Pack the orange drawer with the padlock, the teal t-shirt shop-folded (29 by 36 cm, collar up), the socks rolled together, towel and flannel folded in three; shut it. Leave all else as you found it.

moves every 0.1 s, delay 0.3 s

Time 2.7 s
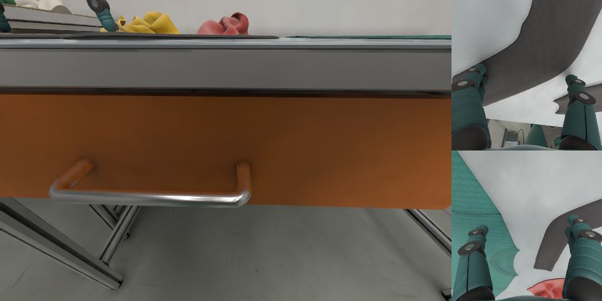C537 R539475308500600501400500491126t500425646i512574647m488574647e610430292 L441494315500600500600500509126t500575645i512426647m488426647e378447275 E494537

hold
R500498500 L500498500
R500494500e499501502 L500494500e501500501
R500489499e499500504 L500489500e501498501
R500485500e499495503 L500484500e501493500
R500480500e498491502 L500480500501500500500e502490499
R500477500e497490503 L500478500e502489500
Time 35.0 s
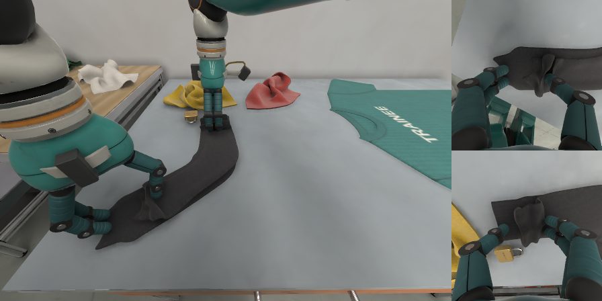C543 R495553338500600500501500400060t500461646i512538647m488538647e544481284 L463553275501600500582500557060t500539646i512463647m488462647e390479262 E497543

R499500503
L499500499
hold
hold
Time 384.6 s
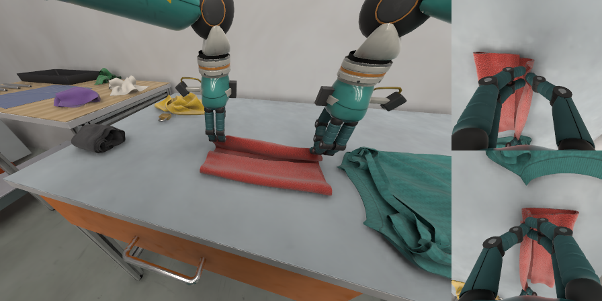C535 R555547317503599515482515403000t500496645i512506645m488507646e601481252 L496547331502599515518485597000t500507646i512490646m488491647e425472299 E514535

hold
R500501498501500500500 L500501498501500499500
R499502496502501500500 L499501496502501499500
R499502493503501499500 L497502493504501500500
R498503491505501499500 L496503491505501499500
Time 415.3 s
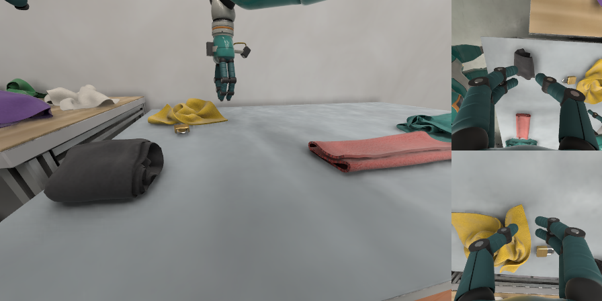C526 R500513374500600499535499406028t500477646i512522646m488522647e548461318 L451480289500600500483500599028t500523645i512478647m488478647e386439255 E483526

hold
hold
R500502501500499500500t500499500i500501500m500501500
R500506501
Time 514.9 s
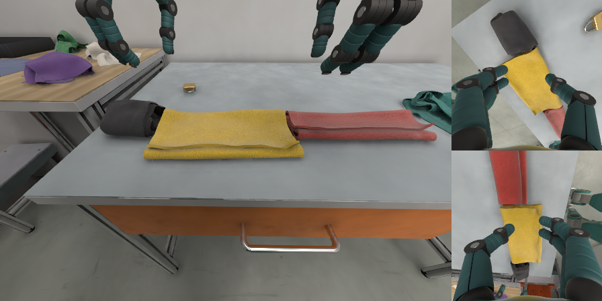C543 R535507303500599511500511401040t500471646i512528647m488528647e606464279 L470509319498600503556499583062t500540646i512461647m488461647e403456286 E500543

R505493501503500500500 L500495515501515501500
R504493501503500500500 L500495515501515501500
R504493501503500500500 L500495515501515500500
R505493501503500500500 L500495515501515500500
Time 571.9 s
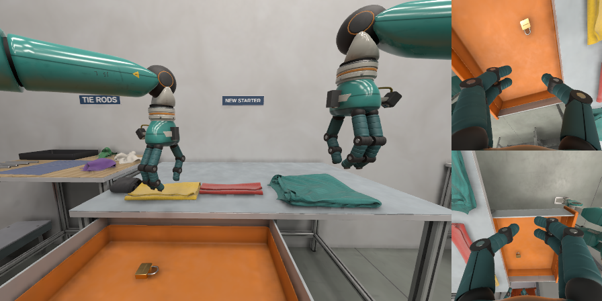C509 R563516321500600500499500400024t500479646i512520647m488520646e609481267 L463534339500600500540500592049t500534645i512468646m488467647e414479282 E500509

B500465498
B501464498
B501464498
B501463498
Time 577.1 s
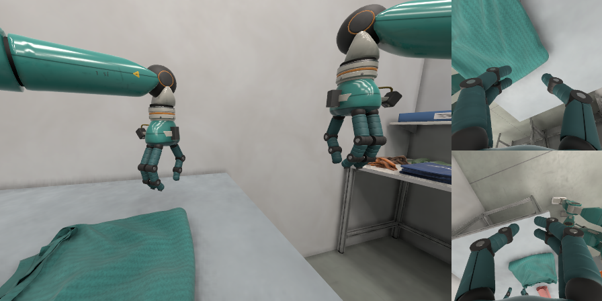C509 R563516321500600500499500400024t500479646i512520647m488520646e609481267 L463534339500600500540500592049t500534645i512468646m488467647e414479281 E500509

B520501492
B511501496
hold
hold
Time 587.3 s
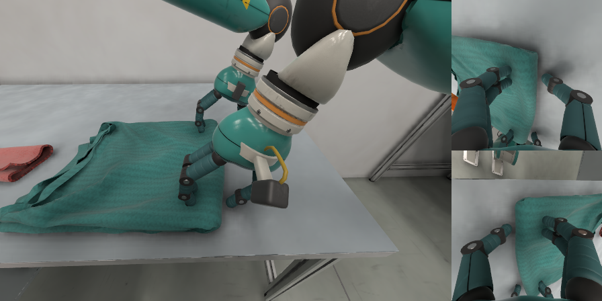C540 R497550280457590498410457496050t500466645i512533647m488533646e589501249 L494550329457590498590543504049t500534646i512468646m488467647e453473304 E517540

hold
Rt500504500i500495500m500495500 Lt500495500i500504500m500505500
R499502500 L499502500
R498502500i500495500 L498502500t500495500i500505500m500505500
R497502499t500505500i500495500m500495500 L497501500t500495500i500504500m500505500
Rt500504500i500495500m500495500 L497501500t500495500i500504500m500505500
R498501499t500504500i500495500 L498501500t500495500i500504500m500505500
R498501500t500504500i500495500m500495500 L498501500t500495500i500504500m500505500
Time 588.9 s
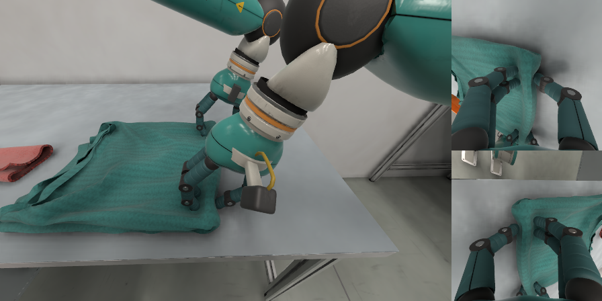C540 R495552279457590498410457496021t500480645i512518647m488518647e587502250 L492551328457590498590543504019t500517646i512479646m488483647e451473305 E517540

R498501500t500505500i500494499m500495500 L498502500t500494499i500506499m500507499
R498501500t500505500i500493499m500494500 L498502500t500493499i500506499m500507499
R499501500t500506500m500494500 Lt500498499i500506499m500508499
Rt500506499i500494499m500493499 Li500506499m500503498
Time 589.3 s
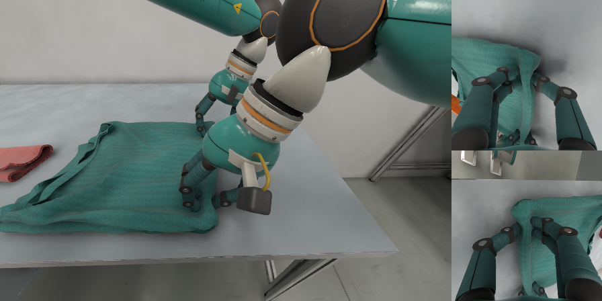C540 R494552279457590498410457496012t500484646i512513647m488514647e586503250 L491552329457590498590543504011t500513646i512482647m488487648e450473305 E517540

Rt500502499i500493499m500492499 Li500507499m500503498
Rm500492499 Li500507499
Ri500493499m500497498 Li500504499
Ri500492499 Lt500487495i500510496m500511496
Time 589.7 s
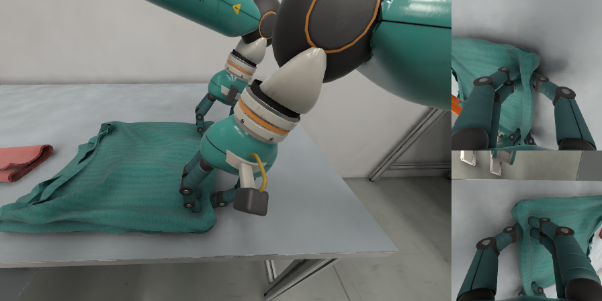C540 R493552279456590498410456496007t500484646i512507648m488509648e586503250 L490552328457590498590543504010t500513646i512485648m488487647e450473305 E517540

Rt500510496i500493496m500491496 Lt500478489i500517492m500518492
Rt500520491i500485492m500482493 Lt500472483i500523489m500524488
Rt500528484i500479487m500475488 Lt500474484
Rt500528484i500478488m500476488 Lm500523489
Lt500475485
hold
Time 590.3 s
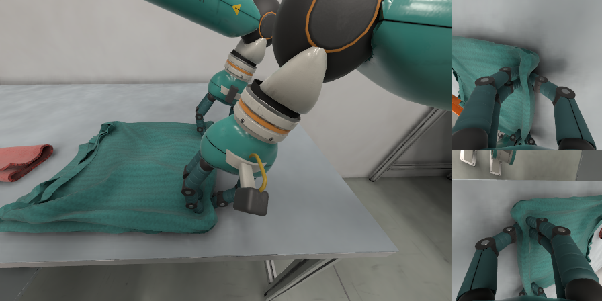C540 R493552279456590498410456496003t500487645i512506647m488507647e586503250 L490552328456590498590544504005t500509645i512486647m488489647e450473305 E517540

hold
R501499500 L500500500
R500497500 L500497501
R499493501 L499494501
R498490500 L498492501
R498489500 L498490501
R497489499500500499500 L497489500500500499500
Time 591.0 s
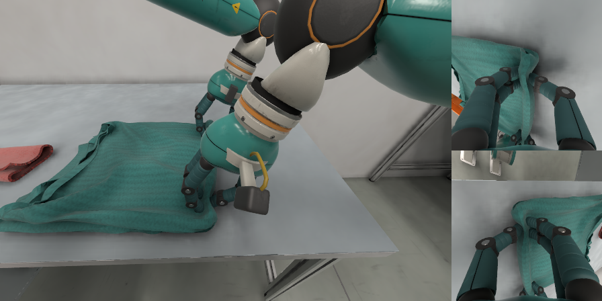C540 R493551279457590498410456496003t500487645i512506647m488507647e586502251 L490551329456590498590544504005t500509645i512486647m488489647e449472305 E517540

R496488499 L496488500
R495488500500500499500 L495488500500500499500
R495488500500500499500 L495488500500500499500
R495489499500500499500 L495489500500500499500
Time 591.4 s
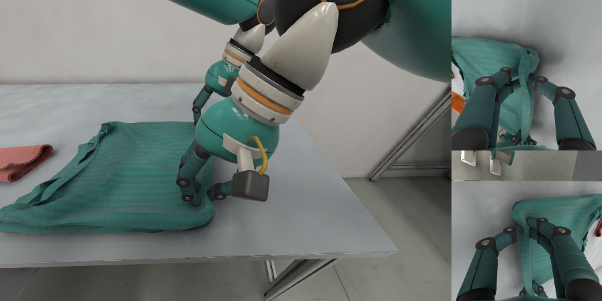C540 R492546279457590498410457496002t500487645i512506647m488507647e585499253 L489546329457590498590543504005t500509645i512486647m488489647e446469306 E517540

R494490499500500499500 L495490500500500499500
R494491499500500499500 L494490500500500499500
R496492500 L495492500
R497495500 L497495500
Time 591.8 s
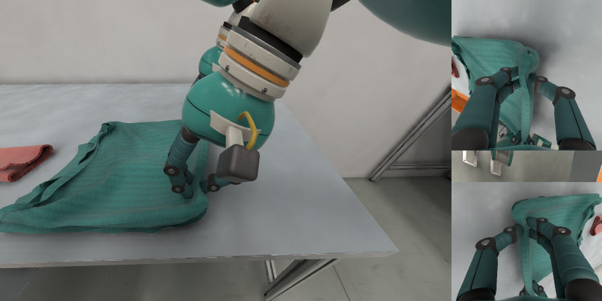C540 R490541279459591498409459496002t500487645i512506647m488507647e583497255 L487541329459591498591541504005t500509645i512487647m488489647e442466306 E517540

R498498500
L500499500
hold
hold
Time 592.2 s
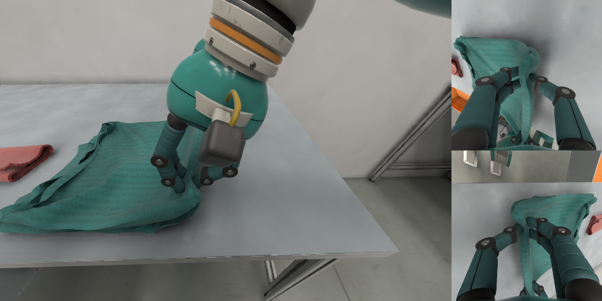C540 R488538279459591498409459496002t500487645i512506647m488507647e581495257 L485538329459591498591541504005t500509645i512487647m488489647e440465306 E517540

hold
R498497499500500499500 L498497500500500499500
R494492499500500498500 L495492500500500498500
R490487499500500497500 L491487500500500497500
R488484499500500497500 L488483499500500497500
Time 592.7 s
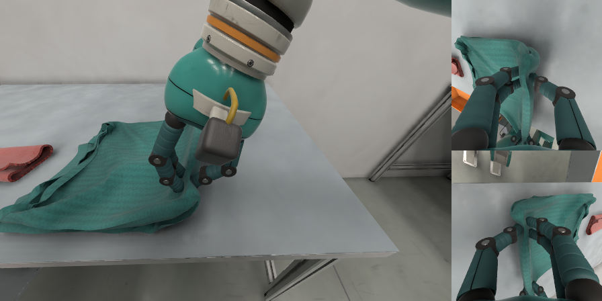C540 R488537279460592498409460496002t500487645i512506647m488507647e581495257 L485538328460591498591540504005t500509645i512487647m488489647e439464306 E517540

R486481499500500496500 L487480499500500496500
R486479499500500496500 L486479499500500496500
R486478498500500496500 L486478500500500496500
R486478498500500496500 L487478500500500496500
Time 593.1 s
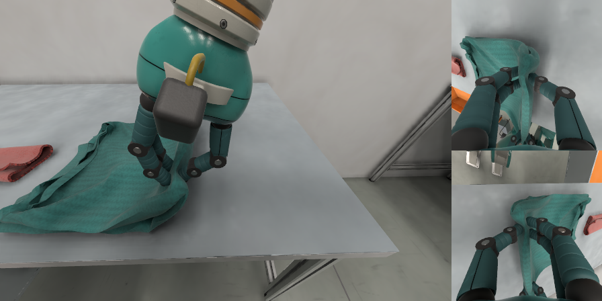C540 R484532279463593499407463496002t500487645i512506647m488507647e574490262 L481532328463593499593537504005t500509645i512487646m488489647e431460306 E517540

R487478499501499496500 L488477499500500496500
R487478499501499496500 L488477499500500496500
R488478499500500496500m500477488 L488477499500500496500
R488478499500500495500 L488478499500500496500
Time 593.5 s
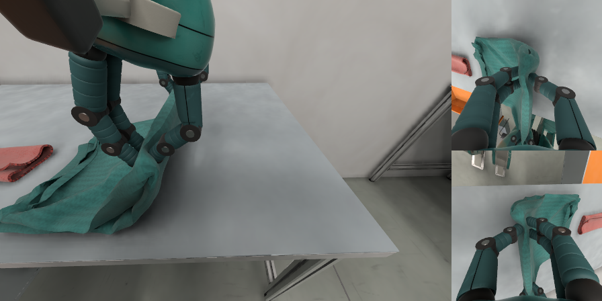C540 R477522278469595499405469496002t500487645i512506647m488507647e566482267 L475522328470595499595530504005t500509645i512487646m488489647e421454305 E517540

R489477499500500495500 L489477500500500496500
R489477499500500496500 L489477500500500496500
R490477499500500496500 L490477499500500496500
R490477499500500496500 L491477499500500496500
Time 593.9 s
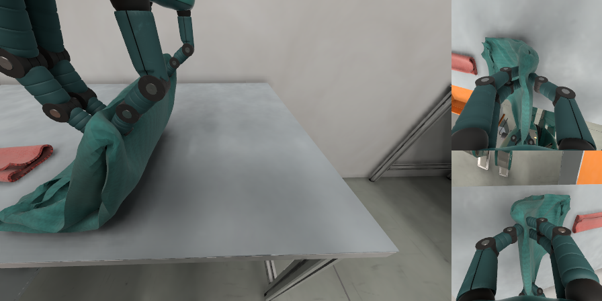C540 R472511278477597499403477496002t500487645i512506647m488506647e557473270 L470511328477597499597523504004t500509645i512487646m488489647e413449302 E517540

R490477499500500496500 L491476500501500496500
R490476499500500497500 L491476500500500497500
R490476499501500497500 L491476499500500497500
R491476499500500496500e484472499 L492476499500500497500
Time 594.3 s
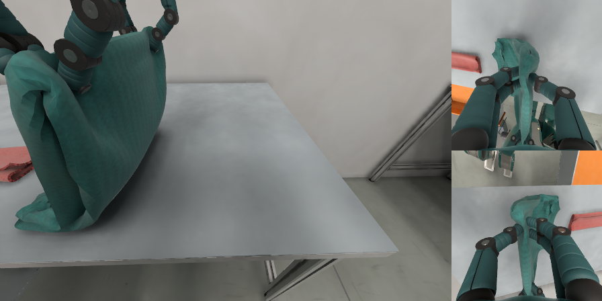C540 R467501278482598499402482496002t500487645i512506647m488506647e548464271 L465501328483599500598517504004t500509645i512487646m488489647e406445298 E517540

R491476499500500496500e486466497 L492475500500500496500e491488492
R491475499500500497500e486470496 L492475500500500496500
R492475499500500497500e485476495 L493475499500500497500
R493476500500500496500e486475494 L493477500500500497500
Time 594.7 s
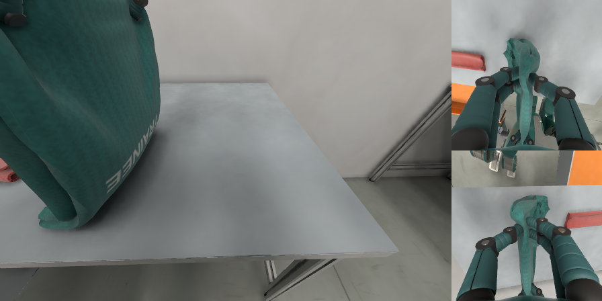C540 R463490278488599499401488496002t500487645i512506647m488506647e541452270 L462490327488599499599512504004t500509645i512487646m488489647e402440295 E517540

R495475500501500496500e488470492 L494475500500500496500
R497476500501499497500e490474492 L494475500500499497500
R499476500500498497500e492474491 L494475499500498497500
R501476500500496497500e494473490 L495476500500496497500
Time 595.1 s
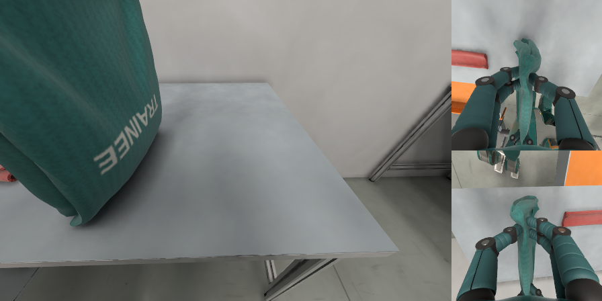C540 R461480278492600500400492496002t500487645i512506647m488506647e535440268 L459480327493600500600507504004t500509645i512487646m488489647e398436292 E517540

R504476502500494498500e498473490 L496476501501494498500e499488494
R506476503500494498500e500475490 L497476501501494498500e500485493
R507477503501494498500e500480492 L497478501500494498500e500488494
R508480502501494498500e501483493 L497480501500494498500e501488495
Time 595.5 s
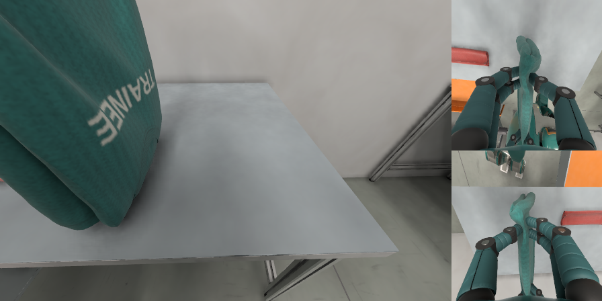C540 R460470278497600500400497491002t500487645i512506647m488506647e533429263 L457469327497600500600503508004t500509645i512487646m488489647e397432290 E517540

R507484502500496499500e502485494 L497484501500496499500e501489496
R505488501500497499500e501488494 L498488500500497499500e501491496
R503494501e500494497 L500495500
hold
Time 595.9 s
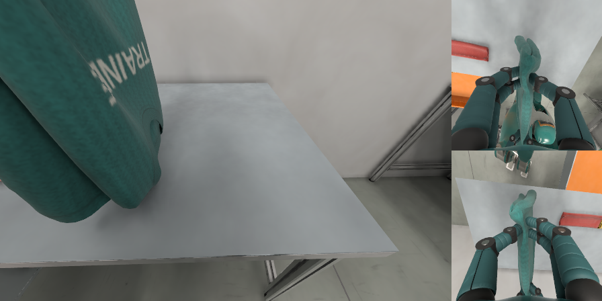C540 R464460279499600500402499482002t500487645i512506647m488506647e533421260 L456460328500600500599500517004t500509645i512487646m488489647e397426287 E517540

hold
hold
hold
hold
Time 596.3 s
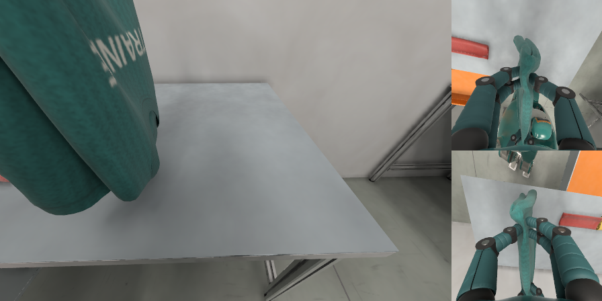C540 R465458279500600500402500481002t500487645i512506647m488506647e533419259 L456458328500600500598500519004t500509645i512487646m488489647e398426287 E517540

hold
hold
hold
E503498
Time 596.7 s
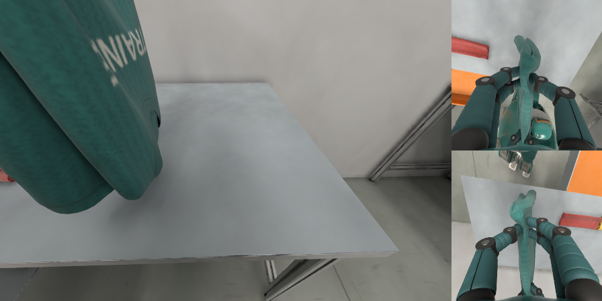C540 R465458279500600500402500481002t500487645i512506647m488506647e533419259 L456458328500600500598500519004t500509645i512487646m488489647e398426287 E517540

E519481
E546454
E572428
E582418
E570430
hold
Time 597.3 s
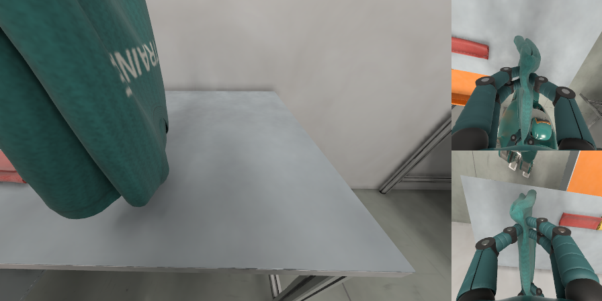C534 R471460282500600500400500492002t500487645i512506647m488506647e537422254 L467461331500600500600500508004t500509645i512487646m488489647e405428297 E524534

hold
hold
hold
hold
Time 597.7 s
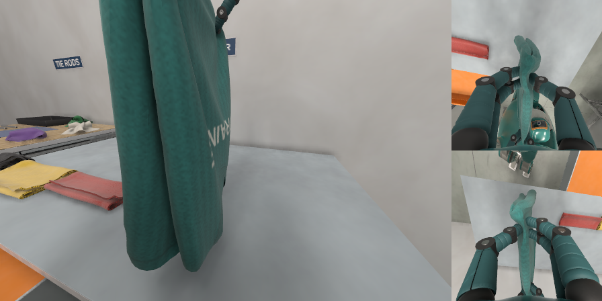C518 R488468286500600500402500520002t500487645i512506647m488506647e544430241 L499468334500600500598500479004t500509645i512487646m488489647e430436319 E540518

hold
hold
R505500500500499500500 L502499501500498500500
R510499500500497500500 L504499501500496500500
R516499500500495500500e513496495 L508499502500495500500
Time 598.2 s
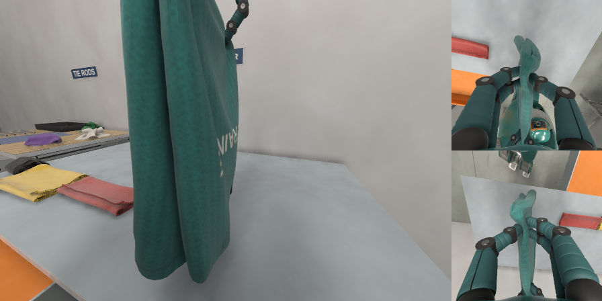C517 R489468286500600500402500521002t500487645i512506647m488506647e544430241 L499468334500600500598500479004t500509645i512487646m488489647e430436319 E540517

R521498501500493500500e516491491 L511498502500494500500
R525497500500492500500 L512498502500492500500
R527498500500492500500 L512498502501491500500
R527499501500492500500 L513498501500491500500
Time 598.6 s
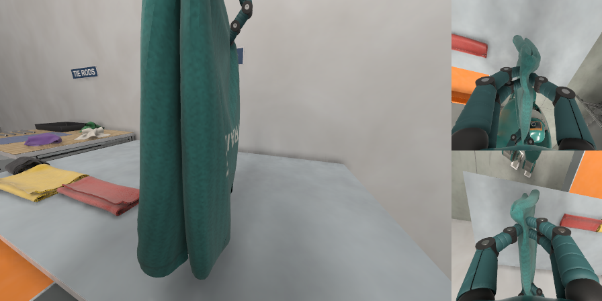C517 R497468286500600500401500512002t500487645i512506647m488506647e549428239 L503468335500600500599500487004t500509645i512488646m488489647e434436320 E540517

R527498501500492500500e518498492 L513499500500492500500e512493498
R527498500500492499500e517494489 L512499500500492500500i500520491e510491497
R526499499500492499500e517496490 L512498498500491500500e510492497
R526500500499492500500e518502493 L512501498500491500500e511496498
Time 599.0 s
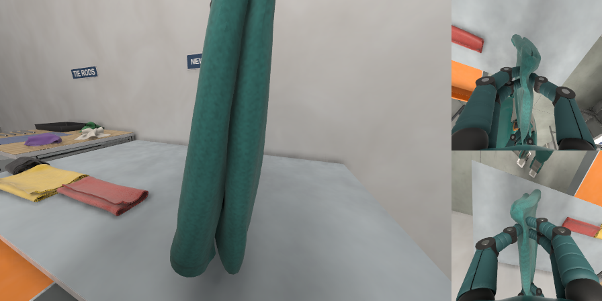C517 R507468286500600500400500501002t500487645i512506647m488506647e558429236 L508468336500600500600500499004t500509645i512488646m488489647e439434319 E540517

R527499500500491500500 L513500498501492500500
R527499500500491500500 L512499498500491500500
R527500500500491500500e516500491 L512499497500491500500
R527500500500491500500e514495488 L512500496500491499500
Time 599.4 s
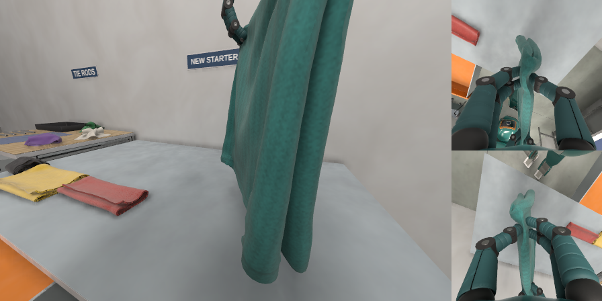C517 R521467286500600500401500487002t500487645i512506647m488506647e566429232 L514467335500600501599500514004t500509645i512488646m488490647e444432318 E540517

R526499499500492500500e514498489 L512500496500491499500
R526499499500492500500e514502491 L513499496500492500500
R527501500500491499500e514504492 L513501496500492500500
R528500499500491499500e513499489 L513500495500491500500
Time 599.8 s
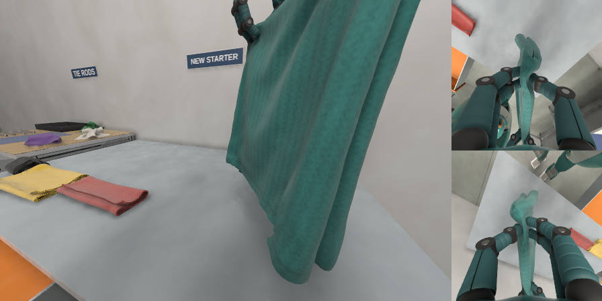C517 R531467286500600500403500475002t500487645i512506647m488506647e573429228 L519467333500600500597500526003t500509645i512488646m488490647e448431318 E540517

R527500498500491500500e512496487 L512500493500490500500
R526499498500491500500e512498487 L512499491500490500500
R526499498500491500500 L512499491500491500500
R527501498500490500500 L512501490500491500500
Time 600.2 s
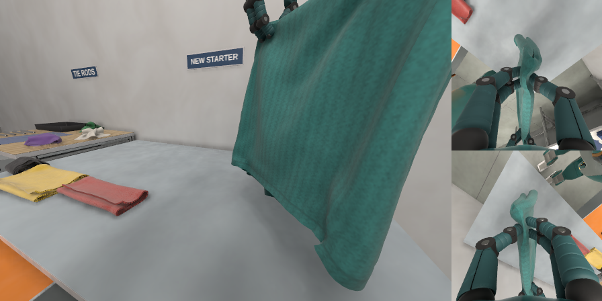C517 R543467285500600500407500462002t500487645i512506647m488506647e579429223 L524467331500600500592500538003t500509645i512488646m488490647e453430317 E540517

R527499497501490500500 L513499489500491500500
R527499497501491499500 L513500488500491500500
R526500497500491499500e509499489 L512500487500490500500
R526500497500490500500e507494488 L513500487500490500500
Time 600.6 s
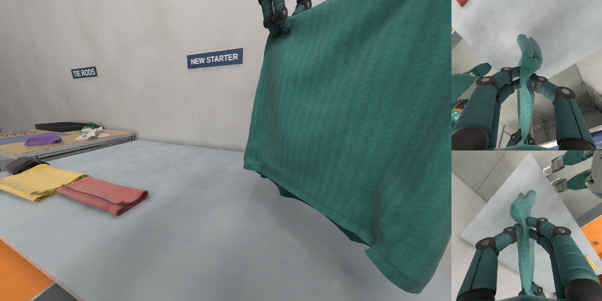C517 R555467284500600500414500449002t500487645i512506647m488506647e585431219 L530467327500600500586500551003t500509645i512488646m488490647e458429315 E540517

R526499496500490500500e508498489 L513500487499490500500
R527499496500490500500e508502491 L513499485500490500500
R527500496500490500500 L513500485500490500500
R525500496500490500500 L513500484500490500500
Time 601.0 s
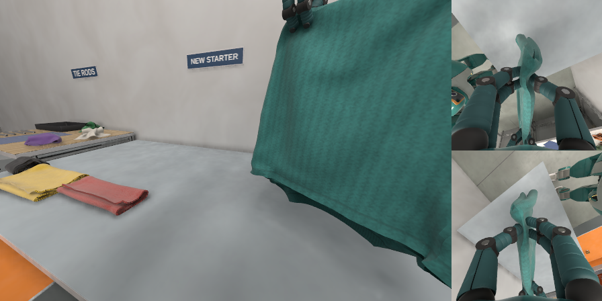C517 R566467282500600500422500437002t500487645i512506647m488506647e588430214 L536467321500600500578500563003t500509644i512488646m488490647e463428314 E540517

R522500497500491499500 L512501486500491500500
R517500498500494499500 L509500489500493500500
R512499498500496500500e502497494 L506499492500495500500
Re500495495 L503499495
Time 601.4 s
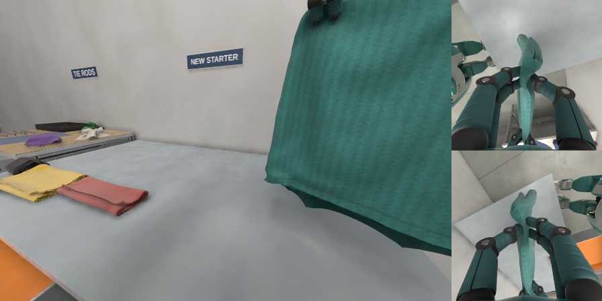C517 R578467280500600500432500426002t500487645i512505647m488506647e592432212 L541468314500600500568500574003t500509644i512488646m488490647e468426311 E540517

hold
R500500500
hold
hold
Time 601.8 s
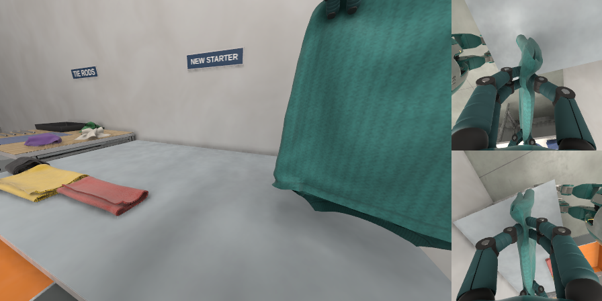C517 R581467280500600500435500424002t500487645i512505647m488506647e592431210 L543467312500600501564500576003t500509644i512488646m488490647e470426310 E540517

hold
hold
hold
hold
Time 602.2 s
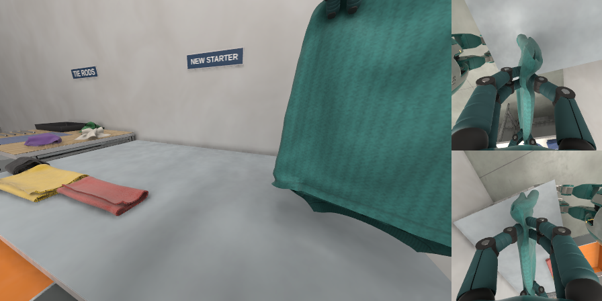C517 R581467280500600500435500424002t500487645i512505647m488506647e592431210 L543467312500600500565500576003t500509644i512488646m488490647e470426310 E540517

R500500500500499500500 B498500501
B492499503
B484499506
R498498497501500500500 B474498510
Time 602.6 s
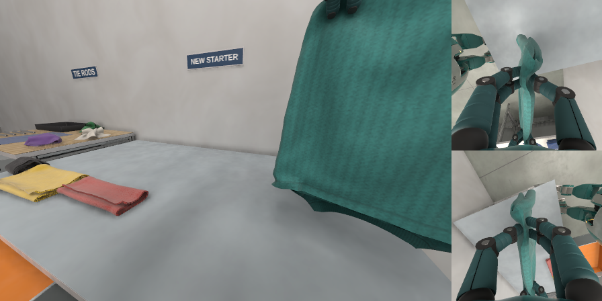C517 R581467280500600500435500424002t500487645i512505647m488506647e592431210 L543467312500600500565500576003t500509644i512488646m488490647e469426310 E540517

B465498514
B457497518
B450496520
B444495522
